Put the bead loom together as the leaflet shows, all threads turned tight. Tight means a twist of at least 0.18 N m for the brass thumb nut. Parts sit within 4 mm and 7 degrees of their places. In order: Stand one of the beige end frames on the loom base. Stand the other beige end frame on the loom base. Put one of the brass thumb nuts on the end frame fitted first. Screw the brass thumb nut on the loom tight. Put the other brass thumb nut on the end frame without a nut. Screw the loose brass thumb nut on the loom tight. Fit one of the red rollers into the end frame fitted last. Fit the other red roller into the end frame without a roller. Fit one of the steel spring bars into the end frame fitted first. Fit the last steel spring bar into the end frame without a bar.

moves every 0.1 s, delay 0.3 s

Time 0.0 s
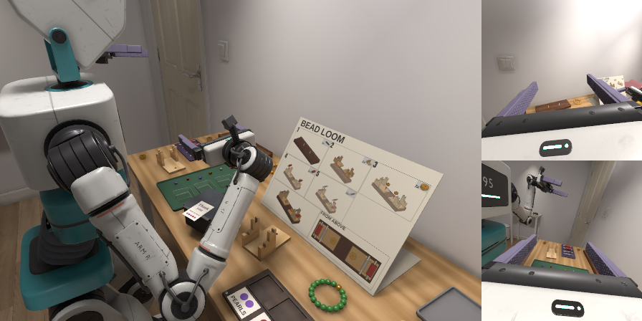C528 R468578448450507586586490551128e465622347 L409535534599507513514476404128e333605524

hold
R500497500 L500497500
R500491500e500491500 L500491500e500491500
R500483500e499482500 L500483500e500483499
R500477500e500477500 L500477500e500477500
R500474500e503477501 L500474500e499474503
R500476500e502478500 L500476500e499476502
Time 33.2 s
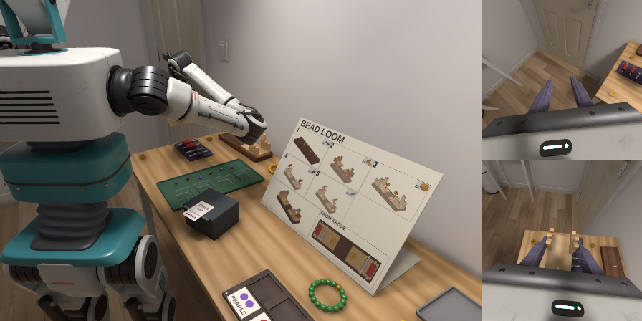C528 R423588534466573559587500550069e500579461 L320566543515571569598500478046e251528451

L501500501 B500500540
R501500499 B500500533
B500500525
R501500500 B500500517
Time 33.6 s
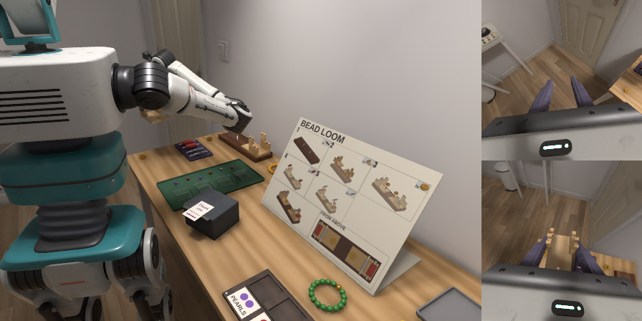C528 R402588539456573553577500564069e490579480 L299566531504571571600500495046e246528428

L501500501 B500500509
R501500500
hold
hold
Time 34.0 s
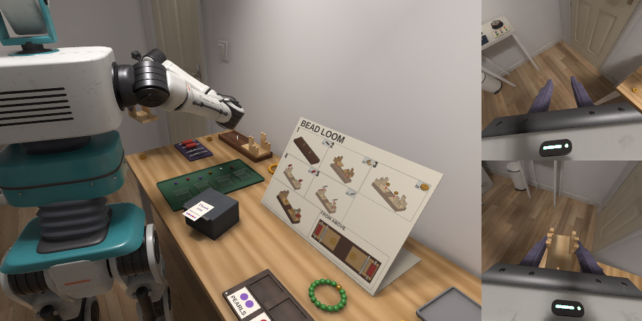C528 R392588540452573549571500570069e484579488 L290566524498571571600500504046e246528417

hold
R505501503
R512503506500501500500
R521506510
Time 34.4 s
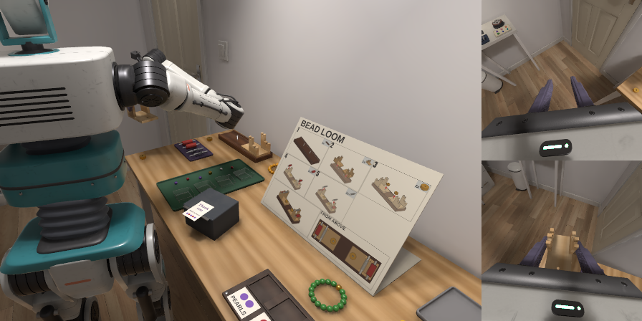C528 R392588540452573549571500570069e484579488 L289566524497571570600500504046e246528417

R529508515500502500500
R537510519500503500500
R544512522500503500500
R546512524500503500500
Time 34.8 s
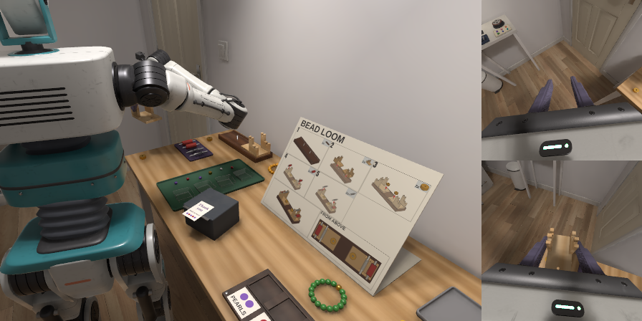C528 R397589543452573549572500570069e489578485 L289566524497571570600500504046e246528417

R546512524500504500500
R546513523500504499500
R547513523501503499500
R546512524501503500500
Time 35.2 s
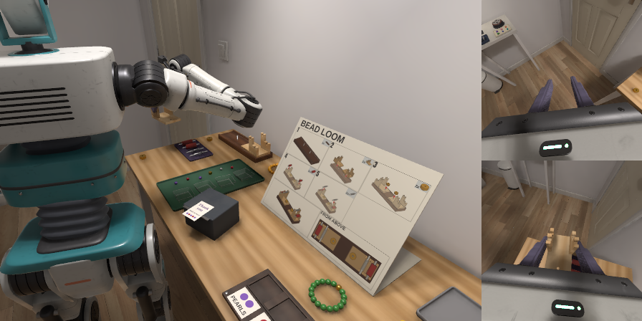C528 R415594552454573551574500567069e500572474 L289566524497571571600500504046e246528417

R546512524500504500500
R546513524500504499500
R546513523500503499500
R546514523500503500500e497507501
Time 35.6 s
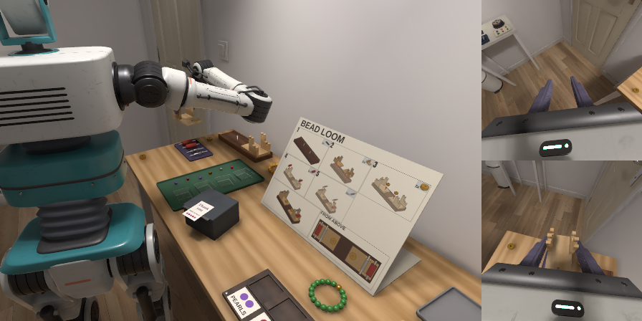C528 R435600563456573553577500563069e506566467 L289566524497571571600500504046e246528417

R545514523500504500500
R542517522500504500500
R538520520500503499500
R530521516500503499500
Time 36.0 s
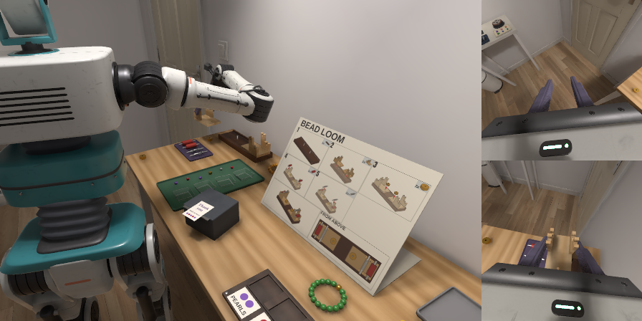C528 R455606574459573555580500560069e507567466 L289566524497571571600500504046e246528417

R523519511
R514514506
R506509503
R502504502500501500500
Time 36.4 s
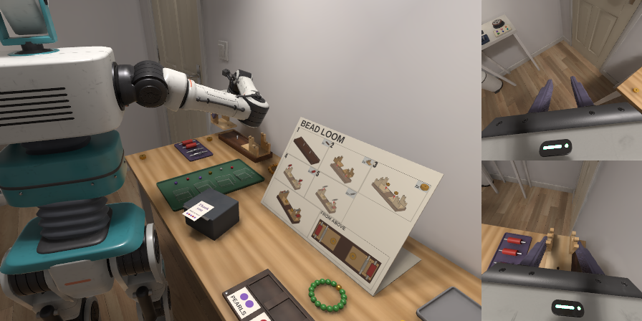C528 R472614582461573556583501556069e503571470 L289566524497571570600500504046e246528417

hold
hold
R502500496
R505501492
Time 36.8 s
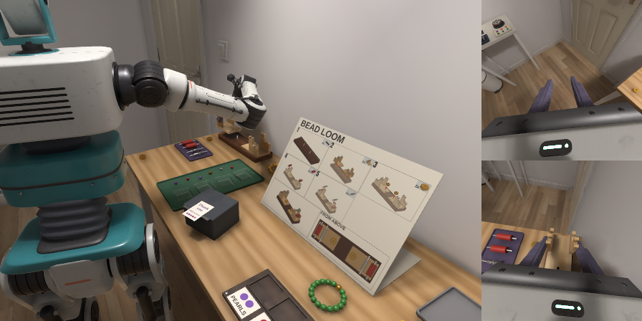C528 R476619584462573557584500555069e502573471 L289566524497571570600500504046e246528417

R509502487
R512503484
R510502487
R506501491499499500500
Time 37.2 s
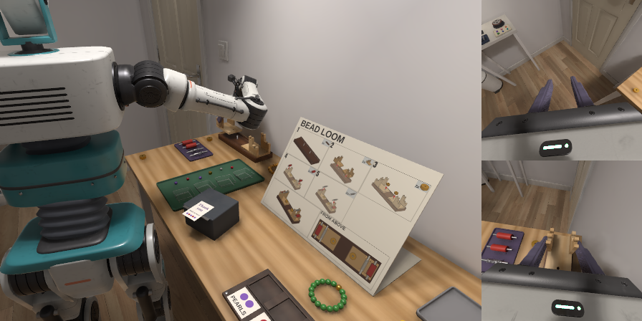C528 R477619583463573557584500555069e503572469 L289566524497571570600500504046e246528417

R503500495
hold
hold
hold
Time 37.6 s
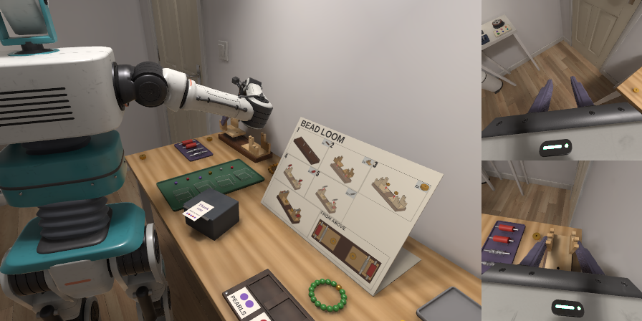C528 R481620577462573557583500555069e506570464 L289566524497571570600500504046e246528417

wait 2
R500501500
R500501500501501500500
R500501500
R500502500
R500503500
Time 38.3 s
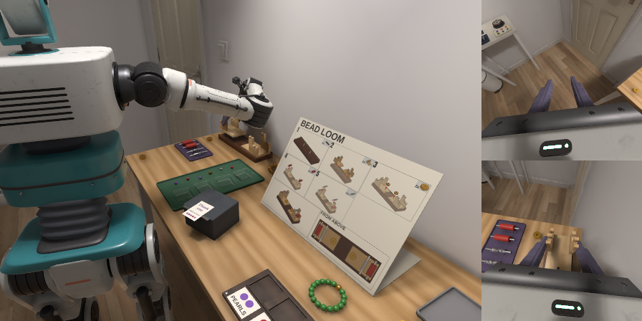C528 R481620577462574556583501555069e506569464 L289566524497571570600500504046e246528417

R500503500
R500503500
R500503500
R500503500
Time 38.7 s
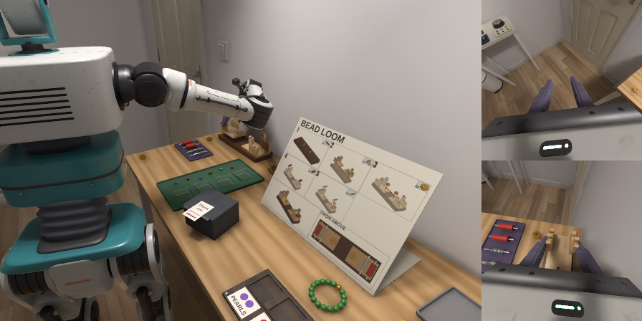C528 R481621577463573557584500555069e507570463 L289566524497571570600500504046e246528417

R500503500
R500503500
R500503500
hold
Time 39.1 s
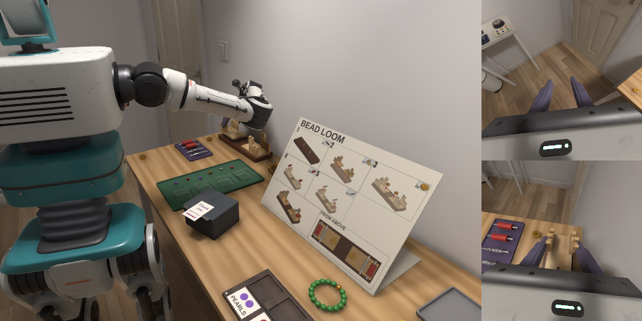C528 R481622577463573557584500555069e506570463 L289566524497571570600500504046e246528417

hold
hold
R500501500
R500502500501500501500
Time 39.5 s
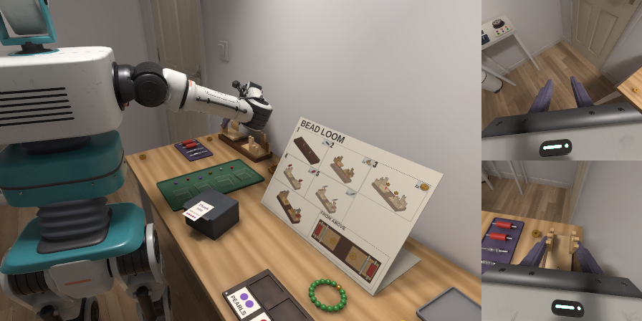C528 R481624577463573557584500555069e506571463 L289566524497571570600500504046e246528417

R500504499502500501500
R501505499502500501500
R500504500
R500504500499500500500
R500504501498500499500
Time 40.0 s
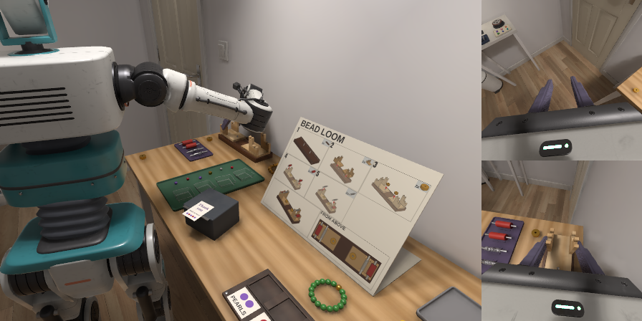C528 R481625577462572558584500555069e506572463 L289566524497571570600500504046e246528417

R500504501
R500504500499500500500
R500504500
hold
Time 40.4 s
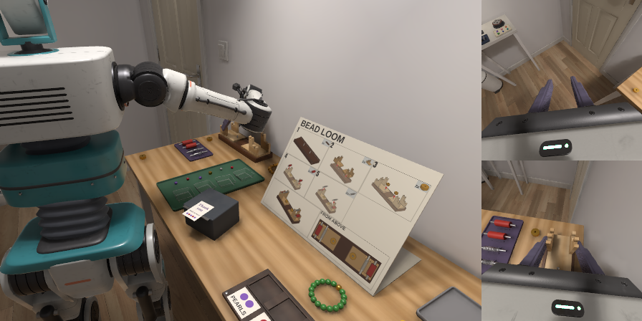C528 R481626577463573557584500555069e505572463 L289566523497571571600500504046e246528417

hold
R500504500499500500519
hold
hold
hold
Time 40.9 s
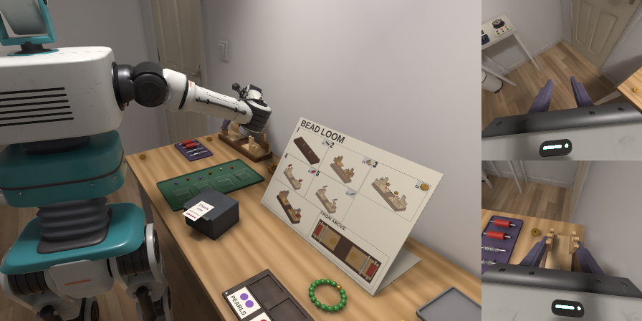C528 R481626577463573557584500555069e505572464 L289566523497571571600500504046e246528417

hold
hold
R500498500
R500494500
